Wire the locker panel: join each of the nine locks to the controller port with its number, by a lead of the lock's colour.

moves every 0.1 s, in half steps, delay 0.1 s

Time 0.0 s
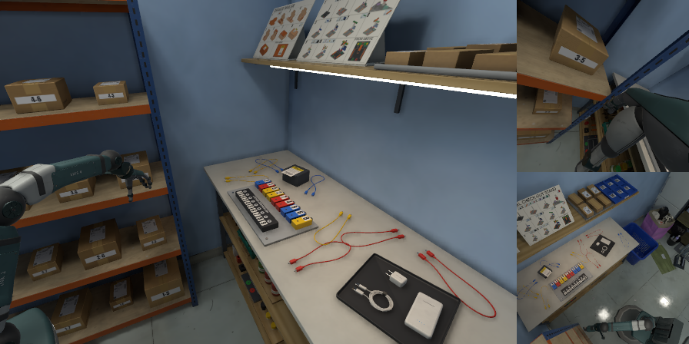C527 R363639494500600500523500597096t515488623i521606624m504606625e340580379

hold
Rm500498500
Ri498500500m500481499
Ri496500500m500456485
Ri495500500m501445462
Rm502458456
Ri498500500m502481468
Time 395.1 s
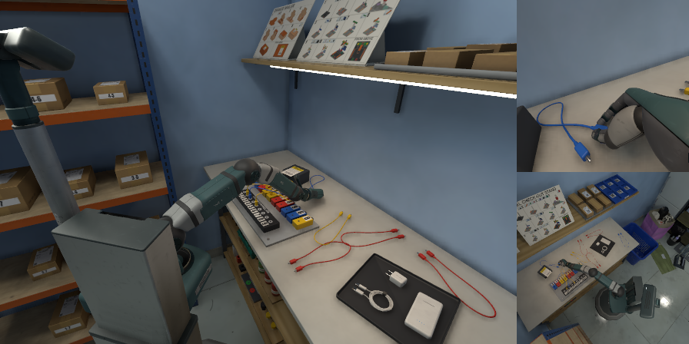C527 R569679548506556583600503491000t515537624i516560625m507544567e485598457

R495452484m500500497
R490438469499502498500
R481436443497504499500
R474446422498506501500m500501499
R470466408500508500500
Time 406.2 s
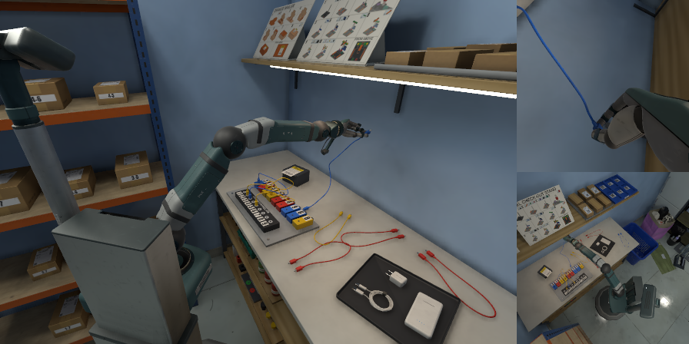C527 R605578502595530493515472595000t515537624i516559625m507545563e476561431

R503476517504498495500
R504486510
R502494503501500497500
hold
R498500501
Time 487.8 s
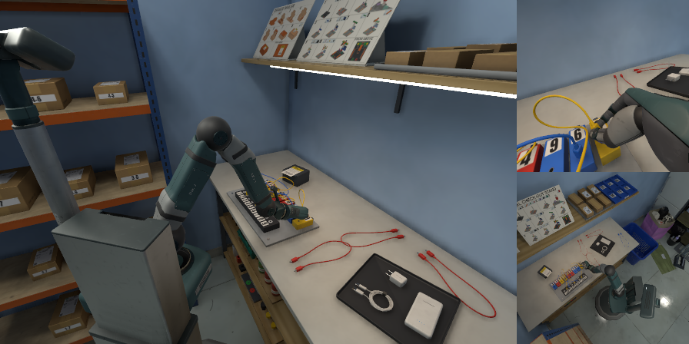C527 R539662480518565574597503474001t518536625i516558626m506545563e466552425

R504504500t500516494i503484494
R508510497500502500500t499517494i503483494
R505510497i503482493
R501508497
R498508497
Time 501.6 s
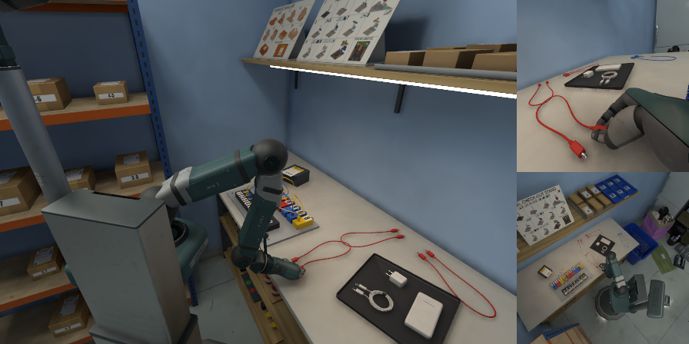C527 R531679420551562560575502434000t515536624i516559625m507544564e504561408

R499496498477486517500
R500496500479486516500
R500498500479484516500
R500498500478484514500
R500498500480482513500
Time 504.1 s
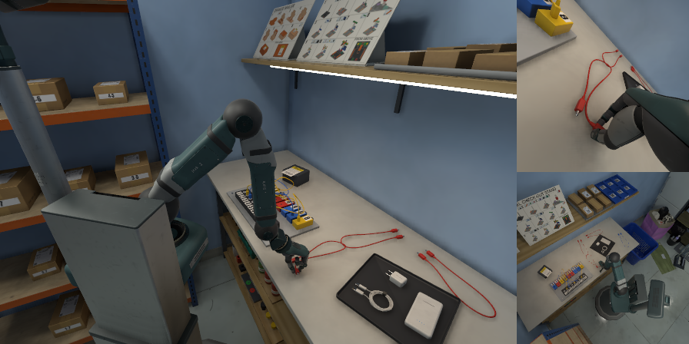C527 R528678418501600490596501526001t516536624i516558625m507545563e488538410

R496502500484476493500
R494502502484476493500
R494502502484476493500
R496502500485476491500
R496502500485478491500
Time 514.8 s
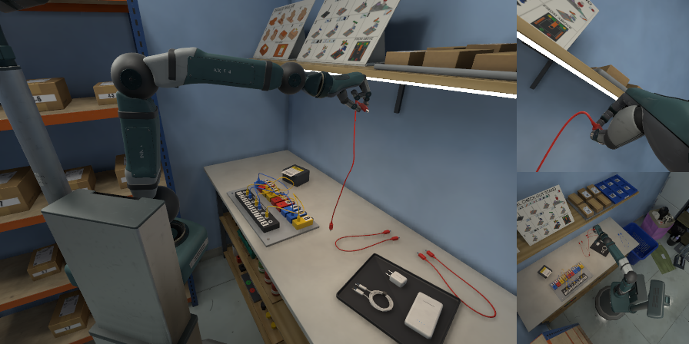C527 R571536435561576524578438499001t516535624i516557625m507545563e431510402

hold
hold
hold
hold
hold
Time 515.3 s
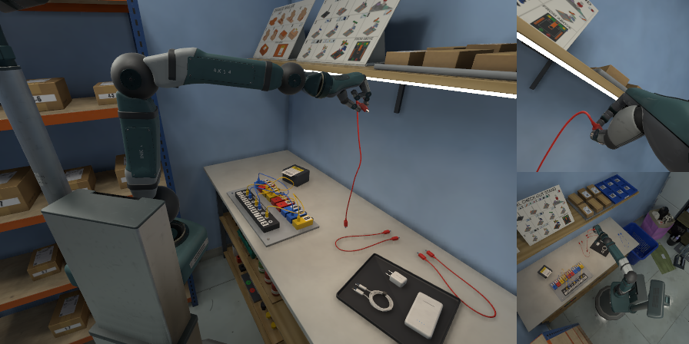C527 R571536435561576524578438499001t516535624i516557625m507545563e431510402

hold
hold
hold
hold
hold
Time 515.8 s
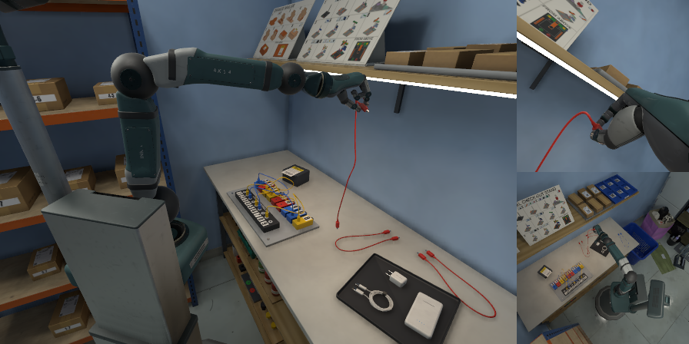C527 R571536435561576524578438499001t516535624i516557625m507545563e431510402

hold
hold
hold
hold
hold
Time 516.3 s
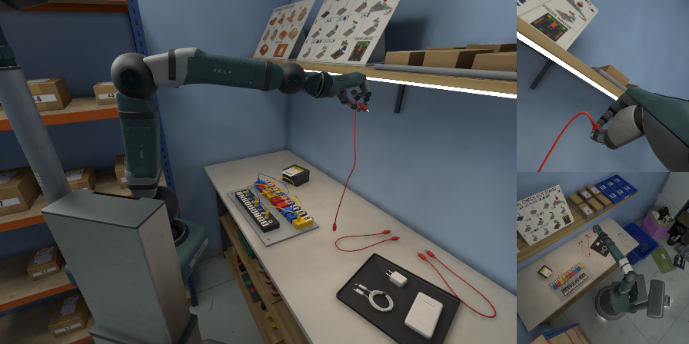C527 R571536435561576524578438499001t516535624i516557625m507545563e431510402

Rt501515495
hold
hold
hold
hold
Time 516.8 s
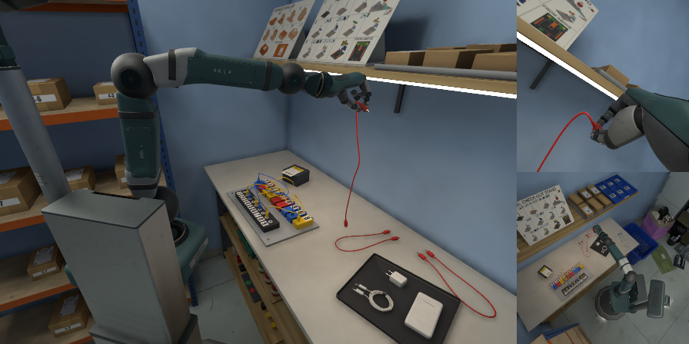C527 R571536435561576524578438499001t515535624i516557625m507545563e431510402

hold
hold
hold
hold
hold
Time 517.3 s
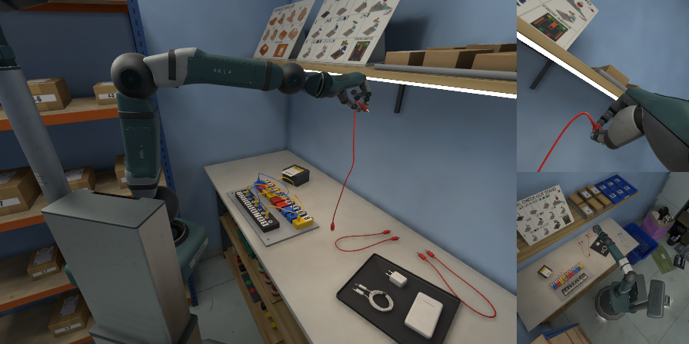C527 R571536435561576524578438499001t515535624i516557625m507545563e431510402

hold
hold
hold
hold
hold
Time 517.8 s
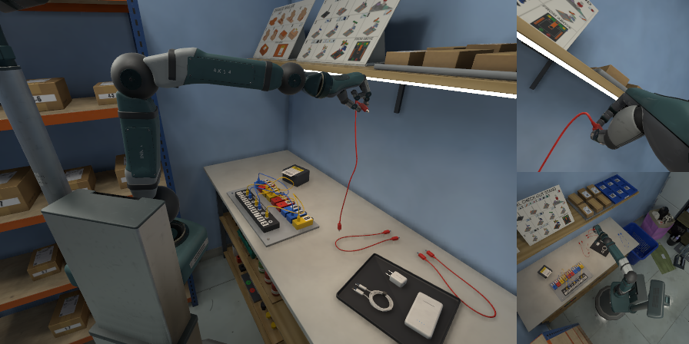C527 R571536435561576524578438499001t515535624i516557625m507545563e431510402

hold
hold
R501504502
R502510506502500499500
R503520512505498497500
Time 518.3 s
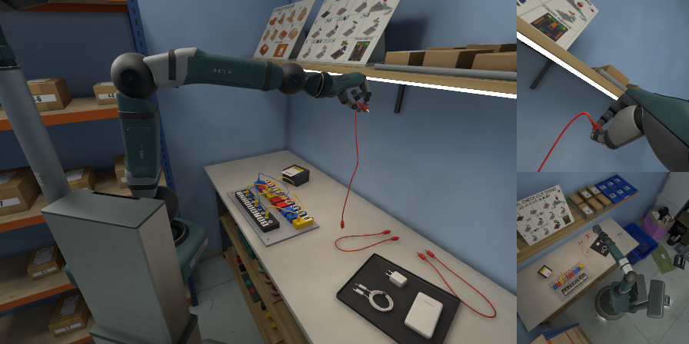C527 R571536435561576524578438499001t515535624i516557625m507545563e431510402

R507532519507498496500
R512542526508496495500
R517548534509496492500
R528550544509494492500
R541548554509494492500
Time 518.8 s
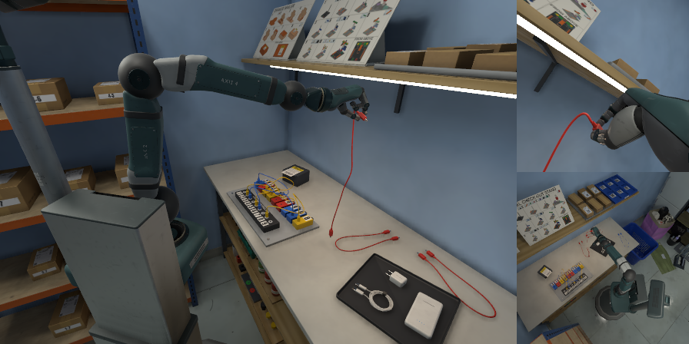C527 R574546441564571530575434496001t515535624i516557625m507545563e435511403

R559540564509492492500
R571530568506492494500
R577520570503492493500
R577514570503492493500
R570512577503492493500
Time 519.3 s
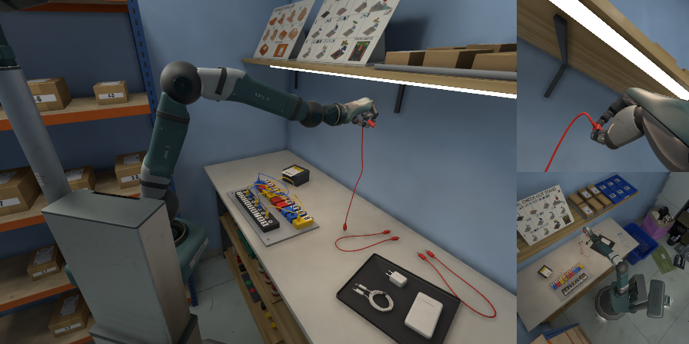C527 R588555456565565538572430497001t515535624i516557625m507545563e456516410

R561510585503490493500
R538510594501488494500
R518508600502486496500
R501506603502486496500
R491506605501486497500
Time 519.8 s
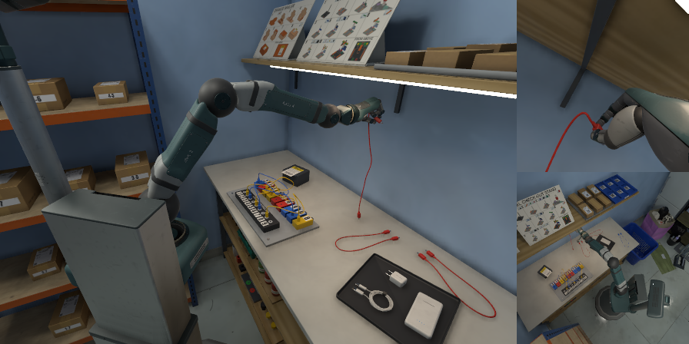C527 R604558482564562546568427503001t515535624i516557625m507545563e473527421

R487506600502486499500
R487506591502488499500
R488504578502490499500
R489502569502490499500
R490502556502492499500
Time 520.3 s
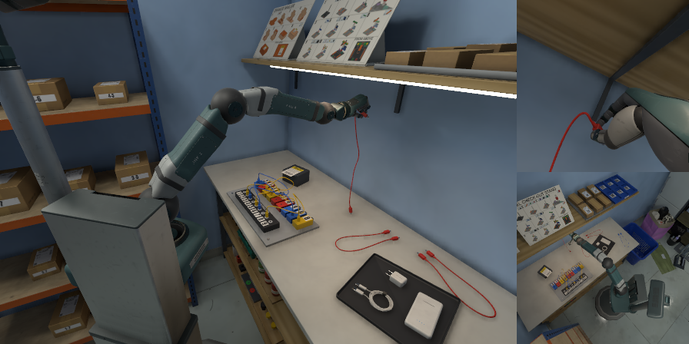C527 R601560506559560553567426510001t515535624i516557625m507545563e478534430

R493504542
R494500528500496500500
R496502517
R498500508
R499500503
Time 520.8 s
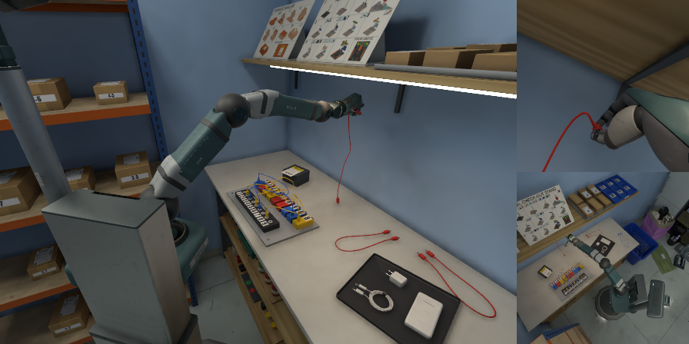C527 R600561518556560557566426513001t515535624i516557625m507545563e479538435

hold
hold
hold
hold
hold
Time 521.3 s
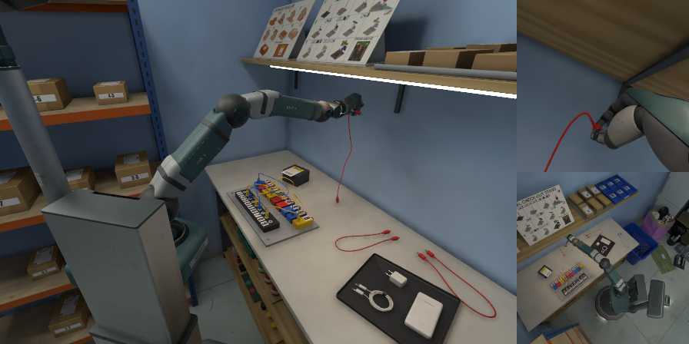C527 R600561518556560557566426513001t515535624i516557625m507545563e479538435

hold
hold
hold
hold
R493500500
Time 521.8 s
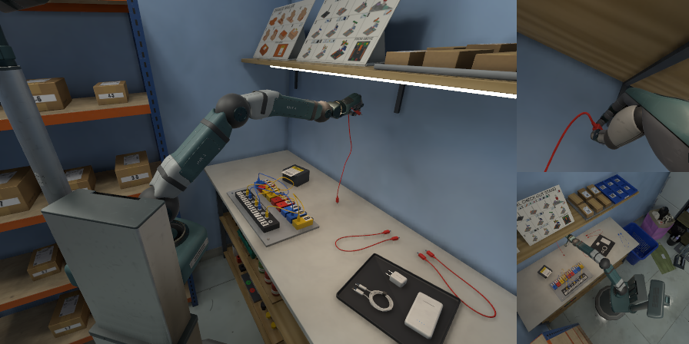C527 R600561518556560557566426513001t515535624i516557625m507545563e479538435

R484500501501498502500
R471500502502498503500
R458504505502496506500
R443508510504494510500
R429516514504494514500
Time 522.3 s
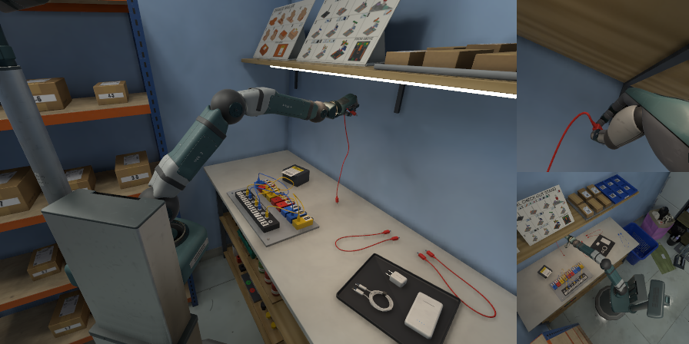C527 R595561518554561558567427513001t515535624i516557625m507545563e476534434

R417524519504492514500
R410532526503490517500
R412544532505490518500
R416554539505490518500
R422562542503490519500
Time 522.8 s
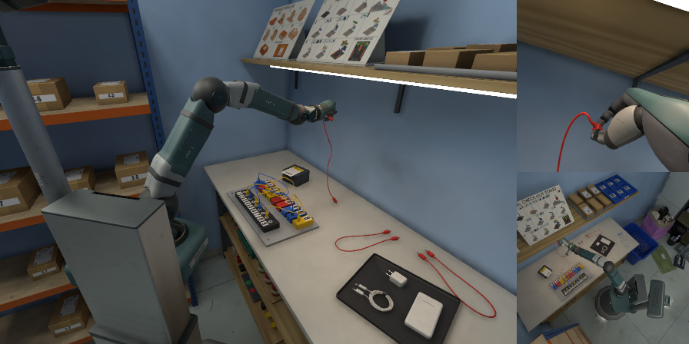C527 R571569525540565565576437516001t515535624i516557625m507545563e465526432

R427566546502490518500
R431570548502490518500
R435572550502490518500
R439574550502492518500
R440578552502492518500
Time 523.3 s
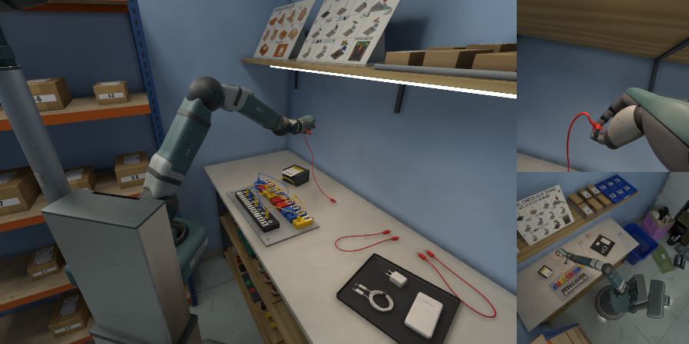C527 R551588537523568569584450522001t515535624i516557625m507545563e462527437

R444576554502492518500
R447578555502492518500
R449578554501494516500
R450580553501494516500
R450580553499494517500
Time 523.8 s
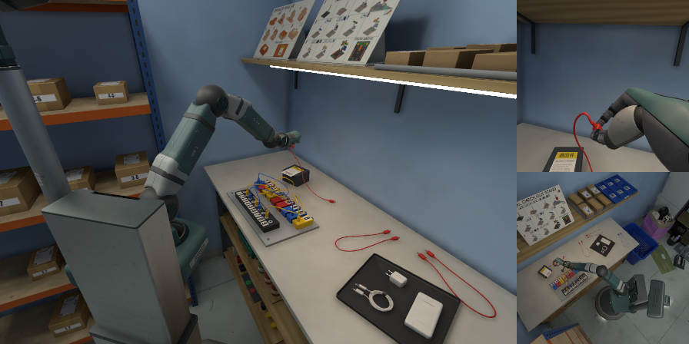C527 R536609551507570571589464527001t515535624i516557625m507545563e463534447

R451580554499494517500
R450582553499494517500
R449578551499496517500
R443560545497496518500
R437530535497498521500
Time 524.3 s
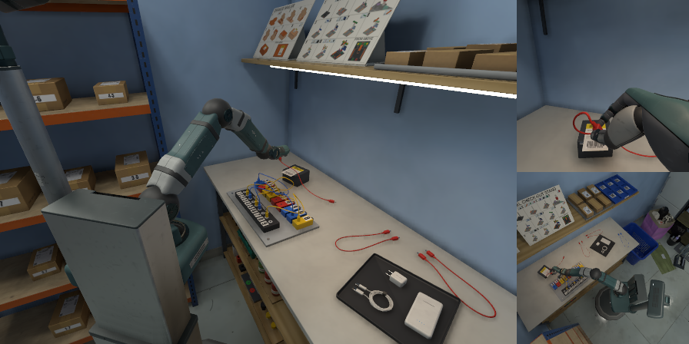C527 R522631565492570571592479532001t515535624i516557625m507545563e464547460

R444474509497500521500
R456426483496502517500
R453416463496504517500
R449438457496506519500
R456496464495506518500
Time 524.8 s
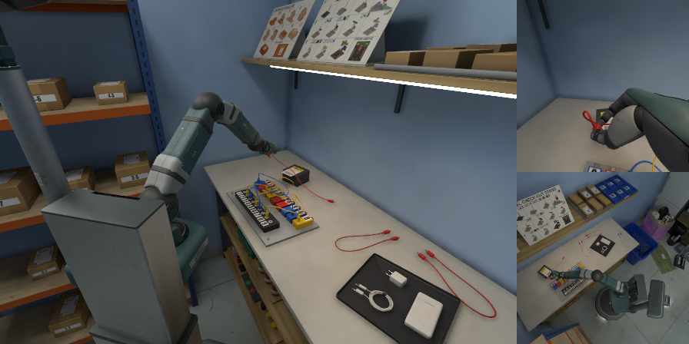C527 R509626567481570569595495532001t515535624i516557625m507545563e457538456

R470548474496504512500
R484570489497502507500
R492568495
R495564496499500503500
R497560499
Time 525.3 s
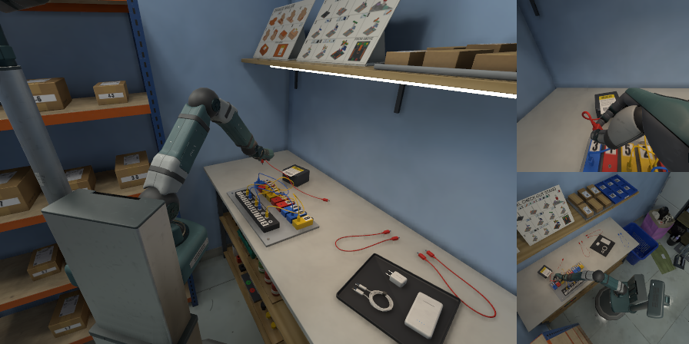C527 R500633559475569568596507528001t515535624i516557625m507545563e455537456

R500558500
R500560500
R499558498
R499558498501502502500
R501554497
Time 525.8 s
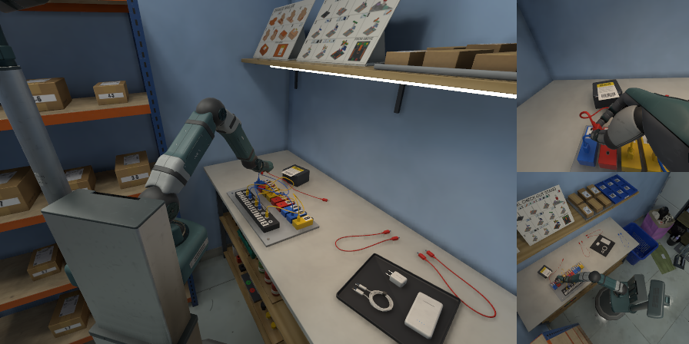C527 R500649559475569568596508528001t515535624i516557625m507545563e459546463

R501548497
R502534499498500501500
R500520500
R500508500t501517494
R500502500
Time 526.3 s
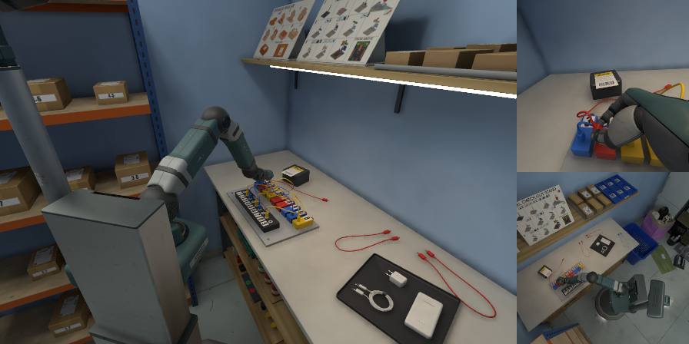C527 R499661559475569567596509527001t515535624i516557625m507545563e461554466

hold
hold
R500506500
R500512500
R502514499
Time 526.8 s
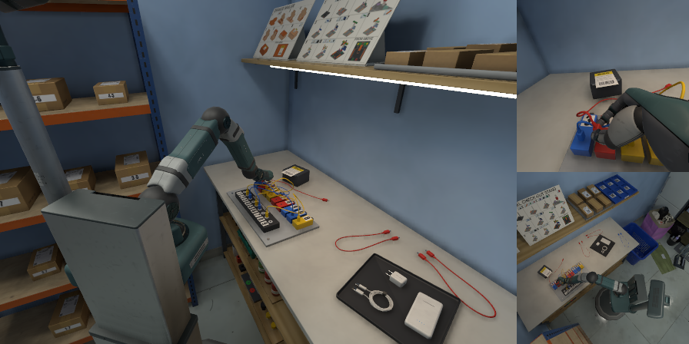C527 R499661559475569567596509527001t515535624i516558625m507545563e461554467

R502510499
R501508497
R501506497
R501508497
R502508496
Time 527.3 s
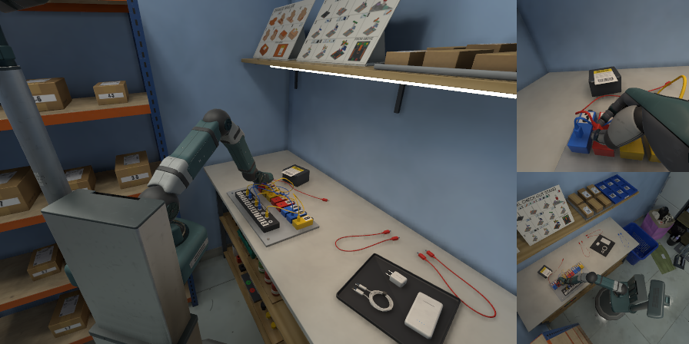C527 R500664558475569567596509527001t515535624i516558625m507545563e462556468

R503506493502500499500
R502504492
R503502489499500498500
R503502489499500498500
R505504490
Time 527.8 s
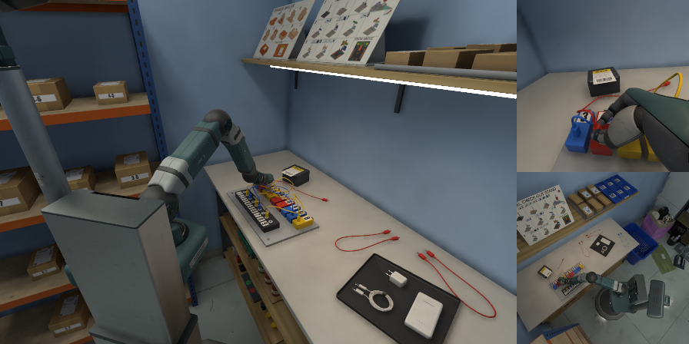C527 R500665557476569568596507527001t515535624i516558625m507545563e462556467

R508504490
R504504491
R498502494500500500500
R496500498
R496500500
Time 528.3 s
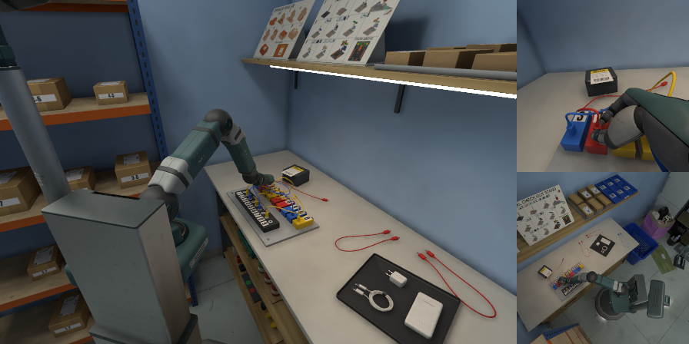C527 R501665555476569568596507527001t515535624i516558625m507545563e462556467

R498502504
R499502506500500500500
R500502504
hold
hold
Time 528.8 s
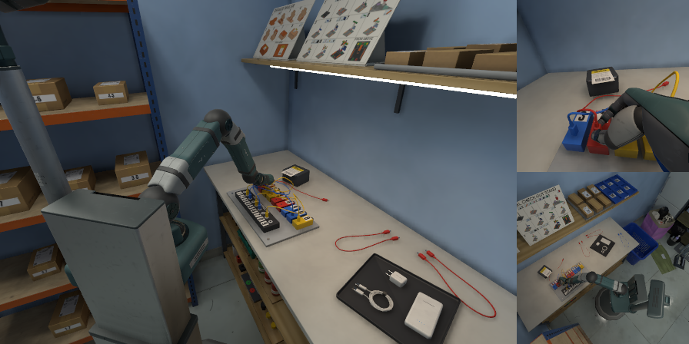C527 R500665556476569568596507527001t514535624i516558625m507545563e462556467

hold
hold
hold
hold
hold
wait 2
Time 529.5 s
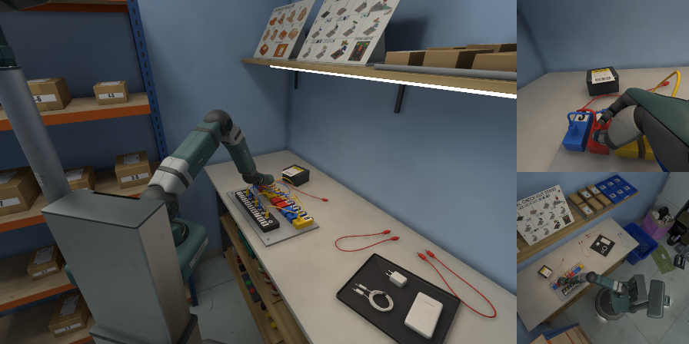C527 R500665556476569568596507527001t514535624i516558625m507545563e462556467

hold
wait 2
Rt504521492i504480491
Rt505527488i505474487
Rt504528488i501473486
Ri496475487
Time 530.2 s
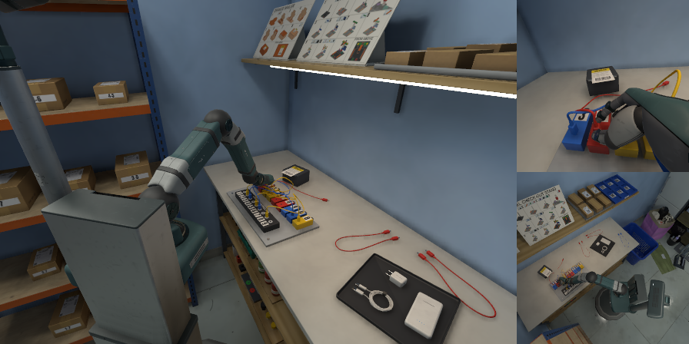C527 R500666556476569568596507527000t514536624i524556625m507545563e462556467

R502504499i502474487
R501508497
R501512497t508528488
R501516497
R501518497
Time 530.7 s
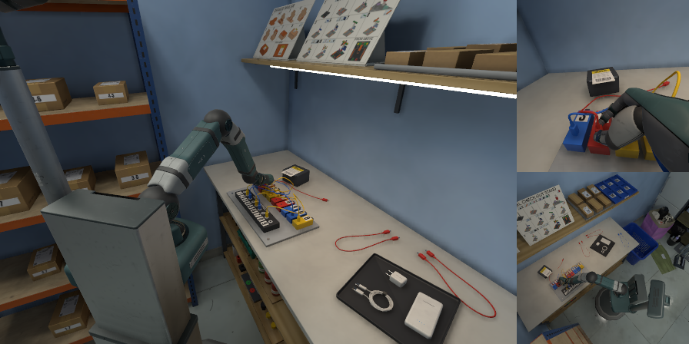C527 R500665556476569568596507527000t510536624i517556625m507545563e462556468

R500518496
R498520497
R498522497
hold
hold
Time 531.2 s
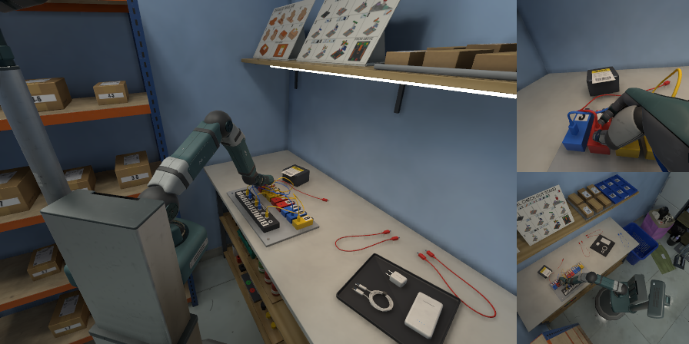C527 R500666557476569569596506527000t512536624i517556625m507545563e462557468

hold
R501512497t506526489i504477489m500500501
R499504498t504513495i501489495m500500502
R500500500t503498500i499504500m500500506
R502500499t504492500i499509500m500499506
Rt504491501i499509501m499499506
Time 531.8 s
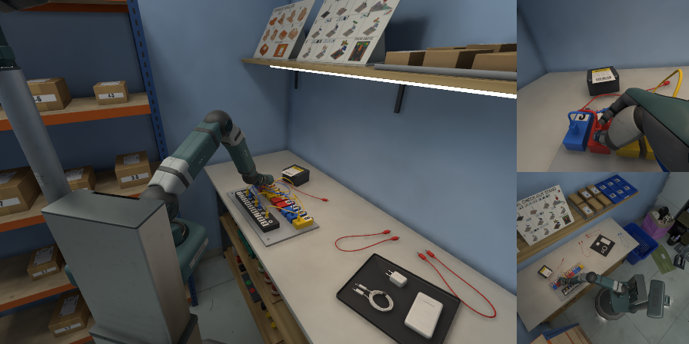C527 R500666557476569568596507527001t512536624i516558625m507545564e462557468

R501498497m499500505
R500492496t500497500i499502500m499500505
R502484492t499500500m500500506
R506470487500502500500t500501500i500499500m500500506
R507456481t500501500m500500502
